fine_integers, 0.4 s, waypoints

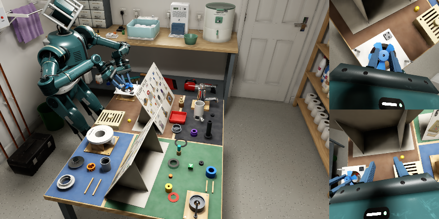R 490 -238 211, 65 5 -76, 9 -100 1, 52. L 455 -34 108, 42 -42 -80, -71 -71 0, 28. Base. Camera 1012 -1460 957, -16 80 -58, 98 20 0
49024,-23790,21052,-29180,-1277,-10881,5165,45506,-3397,10823,25633,-10602,8449,2772,0,0,0

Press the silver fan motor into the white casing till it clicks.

49024,-23782,21068,-29183,-1291,-10890,5165,45019,-3550,10613,25546,-10641,8730,0,-7,-10,-3
